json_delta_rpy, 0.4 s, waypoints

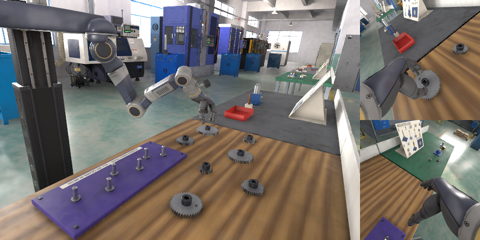R 516 -301 301, 27 20 -94, 34 -93 -10, 96, tips 15 -12 123, 21 106 124, 4 106 125, -13 107 122, -28 104 102. L 445 511 58, 22 -2 -98, -9 -100 0, 43, tips 15 -17 124, 24 -75 126, 6 -76 125, -10 -40 66, -21 -39 60. Base. Camera 973 -281 379, -62 71 -33, 74 67 5

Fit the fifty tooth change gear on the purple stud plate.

{"right": {"position": {"x": 0.0, "y": 0.1, "z": 0.0}}, "left": {"position": {"x": 0.2, "y": 1.2, "z": -24.5}, "grip": 0.31, "thumb": {"thumb_x": 0.0, "thumb_y": -5.0, "thumb_z": 0.0}, "index": {"index_x": 0.0, "index_y": 9.6, "index_z": 0.0}, "middle": {"middle_x": 0.0, "middle_y": 8.0, "middle_z": 0.0}, "ring": {"ring_x": -0.7, "ring_y": -0.6, "ring_z": 0.7}, "little": {"little_x": 0.7, "little_y": -0.2, "little_z": 0.4}}, "base": {"forward": -0.2, "left": -0.2, "turn_left": 0.0}}
